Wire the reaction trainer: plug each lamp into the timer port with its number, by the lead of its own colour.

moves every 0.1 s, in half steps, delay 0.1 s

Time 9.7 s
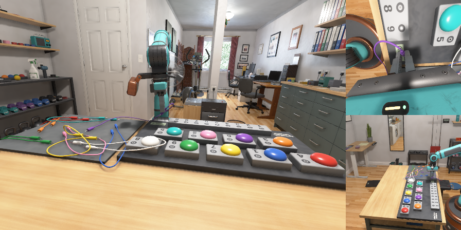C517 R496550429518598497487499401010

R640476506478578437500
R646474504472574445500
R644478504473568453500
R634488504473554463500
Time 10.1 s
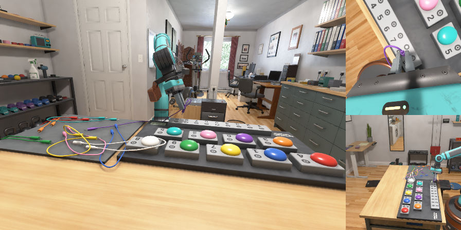C517 R520547430543586471445499416010

R614500504479540471500
R580512504485522482500
R550516504
R522512501
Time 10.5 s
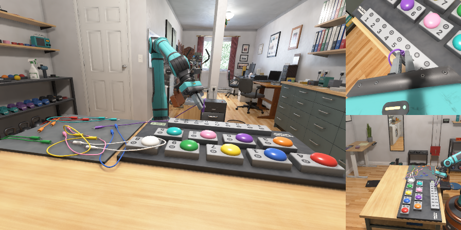C517 R537547431546575452428500431010

hold
hold
R500498502500502500500
hold
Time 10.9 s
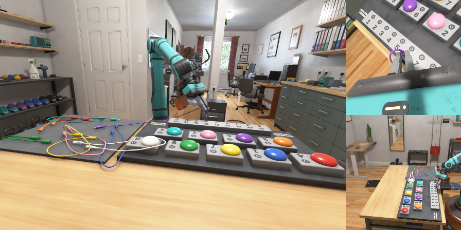C517 R539549431547574451428500431010

hold
hold
hold
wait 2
R500502488
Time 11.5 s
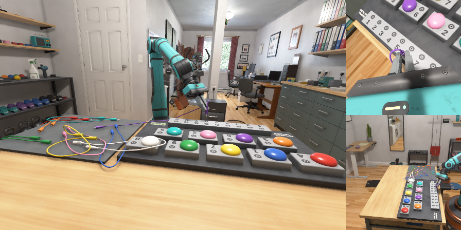C517 R539549431546574451427500432010

R497504474
R497508458
R495510452498500498500
R497514462
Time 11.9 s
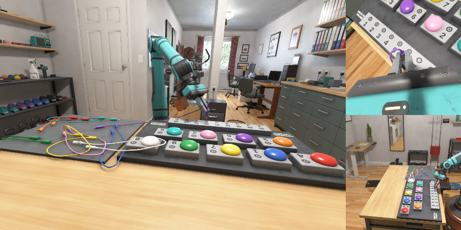C517 R539550425546574451427500431010

R497516478
R500516492
R500514500
R500514502
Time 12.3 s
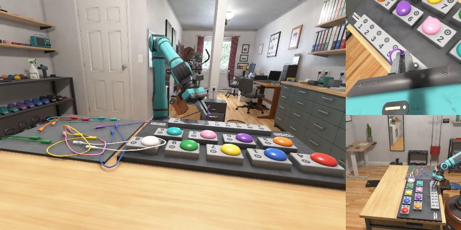C517 R538553422547573450427500432010

R500514502
hold
R500504502
hold
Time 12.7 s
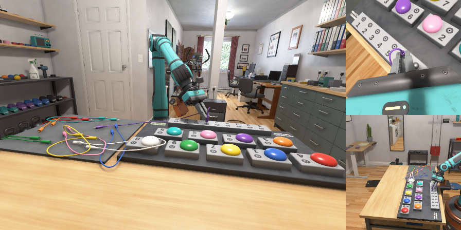C517 R538555422547573450427500432010

hold
R500504502
R500510502
R500516500
R500520500
